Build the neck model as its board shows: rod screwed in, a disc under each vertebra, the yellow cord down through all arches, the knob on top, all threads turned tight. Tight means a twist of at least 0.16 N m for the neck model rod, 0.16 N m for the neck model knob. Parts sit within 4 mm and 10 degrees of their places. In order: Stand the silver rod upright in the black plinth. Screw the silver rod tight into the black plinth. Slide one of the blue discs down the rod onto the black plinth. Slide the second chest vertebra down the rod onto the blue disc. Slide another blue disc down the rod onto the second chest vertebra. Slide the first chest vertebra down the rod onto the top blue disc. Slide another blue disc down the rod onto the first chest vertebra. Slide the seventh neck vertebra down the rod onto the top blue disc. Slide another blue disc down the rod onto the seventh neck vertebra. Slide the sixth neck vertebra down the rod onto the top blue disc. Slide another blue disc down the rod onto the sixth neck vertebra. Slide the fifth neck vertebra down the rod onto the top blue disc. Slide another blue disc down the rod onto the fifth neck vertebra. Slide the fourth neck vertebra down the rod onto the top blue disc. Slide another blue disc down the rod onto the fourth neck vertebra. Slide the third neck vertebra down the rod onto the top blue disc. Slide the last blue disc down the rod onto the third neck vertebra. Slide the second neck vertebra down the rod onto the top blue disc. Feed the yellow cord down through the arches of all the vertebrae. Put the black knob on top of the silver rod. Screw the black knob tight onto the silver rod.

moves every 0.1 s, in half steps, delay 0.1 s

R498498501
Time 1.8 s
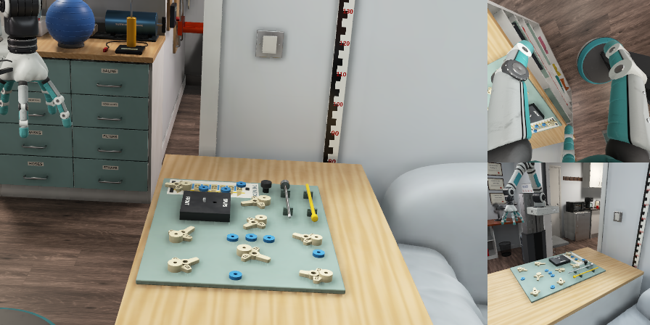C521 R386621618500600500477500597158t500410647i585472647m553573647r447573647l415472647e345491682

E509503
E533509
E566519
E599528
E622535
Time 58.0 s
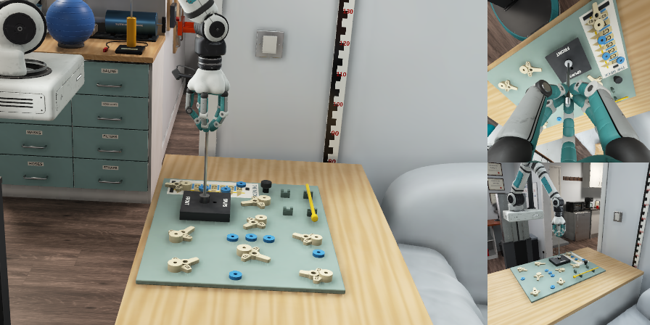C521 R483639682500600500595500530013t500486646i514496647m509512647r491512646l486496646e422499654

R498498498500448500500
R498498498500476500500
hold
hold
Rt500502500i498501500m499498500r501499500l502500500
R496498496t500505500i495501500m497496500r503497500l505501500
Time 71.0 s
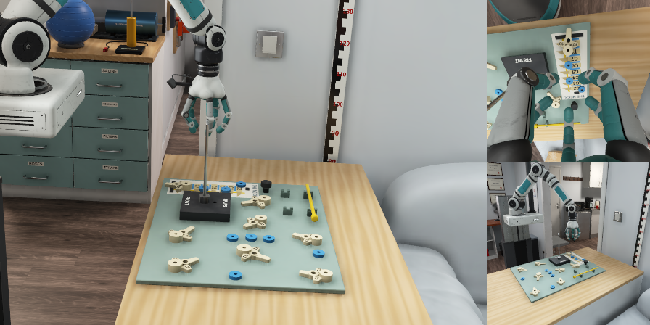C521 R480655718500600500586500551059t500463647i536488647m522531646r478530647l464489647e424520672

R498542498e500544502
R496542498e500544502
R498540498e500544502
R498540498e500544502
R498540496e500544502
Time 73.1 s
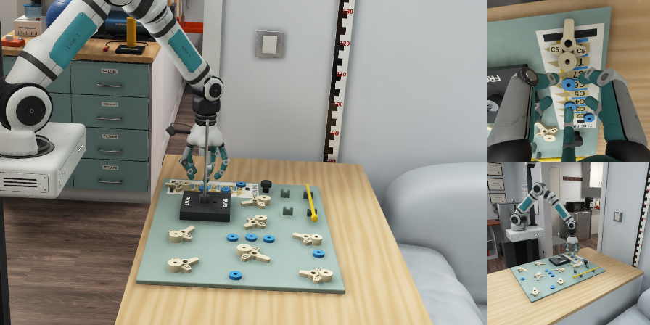C521 R480687718500600500586500551059t500463647i536488647m522531646r478530647l464489647e424553672

R500536496i495502500
R500536496t500505500i495502500m497496500r504495500l505501500
R500526496t500505500i495502500m497496500r504495500l505502500
R498516498t500505500i495502500m497496500r503495500l505502500
R498508498t500505500i495502500m497496500r504495500l505502500
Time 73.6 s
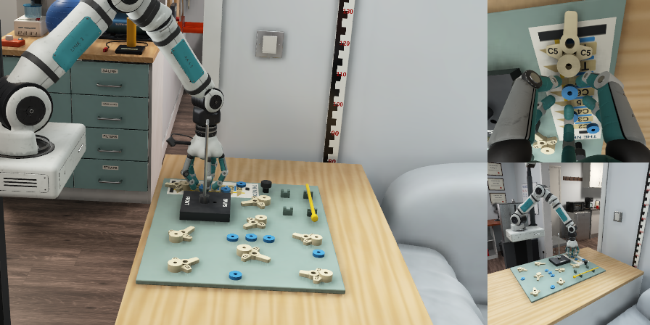C521 R480695717500600500586501551046t500469647i530491647m519526647r483524647l470490647e427556674

Rt500505500i494502500m497496500r504495500l505502500
R496502498t500505500i495501500m497496500r504495500l505502500
Rt500505500i494501500m497496500r504495500l505502500
Rt500505500i494502500m497496500r504495500l506502500
Rt500505500i495502500m497496500r504495500l506501500
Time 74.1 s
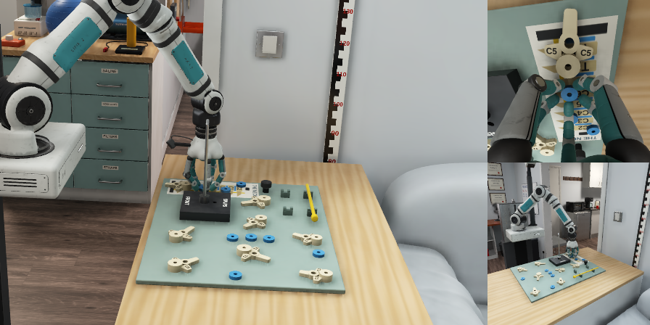C521 R480696717500600500586500551029t500478647i522493647m514520647r488517647l478493647e428557674

Rt500501500i499500500m497496500r501499500l506502500
Rt500499500i500500499m497496500l506502500
Rt500502499i497501498m499499499r502497498l502501499
Rt500504499i496502499m499499499
R496504498500500500500
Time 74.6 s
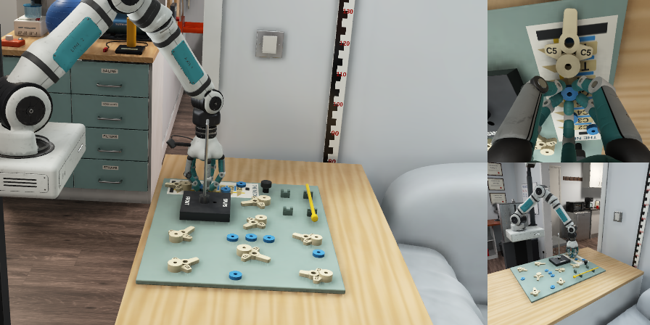C521 R480695717500600500586500551025t500479647i521493647m512517647r488516647l483495647e428557674

Rt500503499m499498499r502496499l502500499
hold
hold
R496490496
R496472496
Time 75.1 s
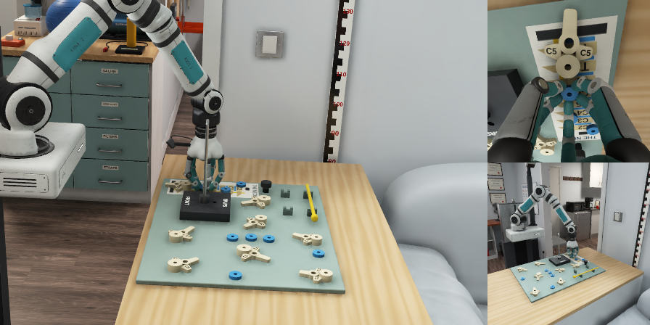C521 R480695717500600500586500551025t500480647i520494648m512517647r488516648l482494647e427556674

R498440496500502500500
R498414494
R498394482500506500500
R500386470500512500500
R501380464500514500500i496500498r504497498l502501499
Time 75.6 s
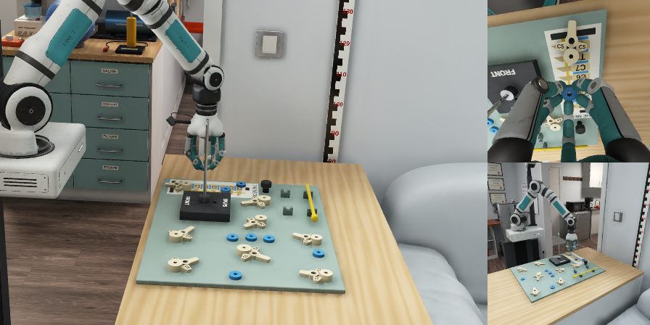C521 R480672714501600500589499546025t500480647i520494648m512517647r488516648l482494647e418545665

R501382464500516500500
R501382462500516500500
R501382460498516502500
R501384456498518502500
R503390448500522500500
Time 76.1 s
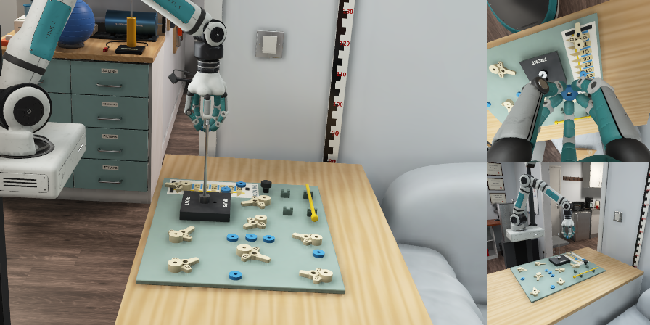C521 R481644705500600500594500534025t500480647i520493648m513517647r489517648l482494647e406536654

R503404430500528500500
R503424416500534500500i497502499m498499499r502496498l502500499
R503464418500534500500
R503502430498528500500
R503526456498518502500
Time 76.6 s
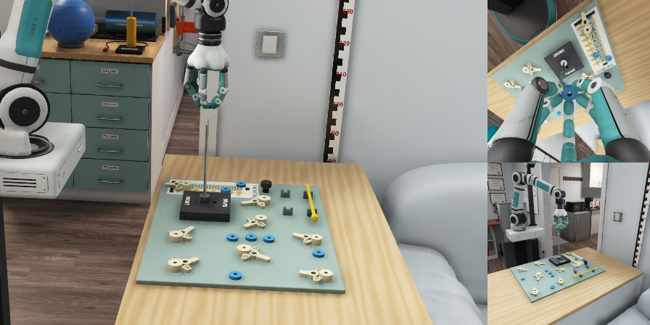C521 R482626684501600500600499505025t500480647i520494648m512517647r488516648l483494647e395531642

R502530478500510500500
R500520492
hold
hold
hold
hold
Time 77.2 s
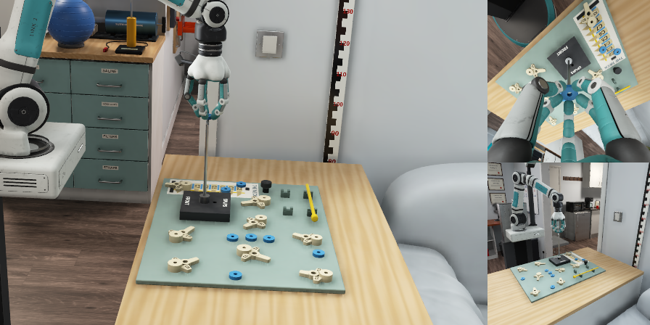C521 R483630682500600500600500501025t500480647i520494648m512517647r488516648l483494647e395531642

R498500496i496501498m500498499
R498502496
R498506498
R498508498
R498510498
R498510498
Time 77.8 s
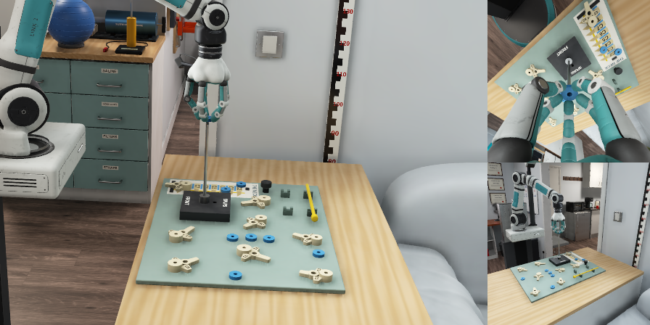C521 R483633681500600500600500501025t500480647i520494648m512517646r488516648l482494647e396532642

R498508498
R498508498
R498510498
hold
R498502498
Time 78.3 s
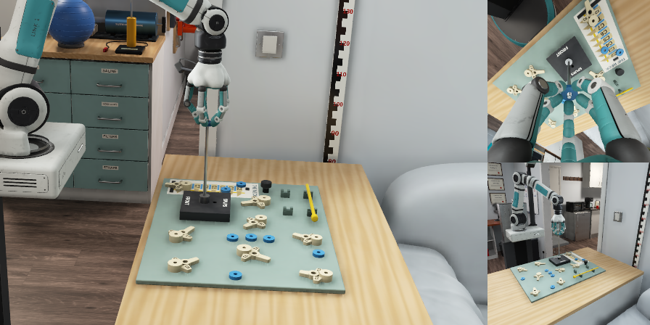C521 R483635682500600500600500501025t500480647i520494648m512517646r488516648l482494647e397532643

hold
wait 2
Rt500501500i501500500m500501500r500501500l499500500
hold
hold
Rm501500500r499500500
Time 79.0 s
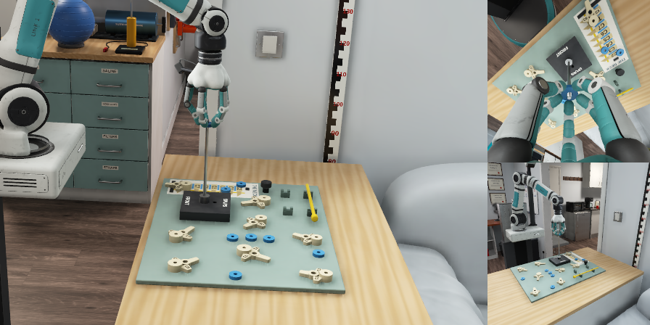C521 R483635682500600500600500501026t500480648i521494648m512518646r488518648l482494647e397532643

Rr499500500
hold
Rm500501500r500501500
Rm500501500r500501500l499500500
hold
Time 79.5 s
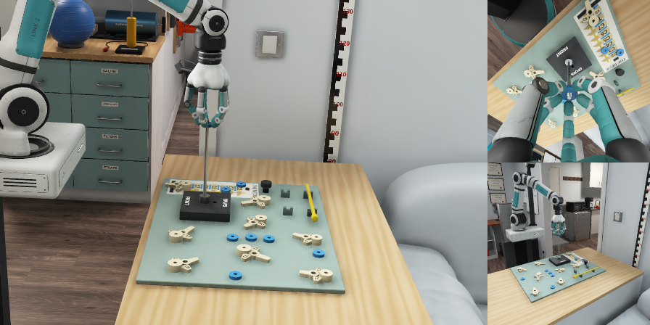C521 R483635682500600500600500501027t500480648i521494648m513518646r487518648l481494647e397532643

hold
Rl499499500
R498502496500500498500
R496510498500500492500m501500500
R496520498500500482500
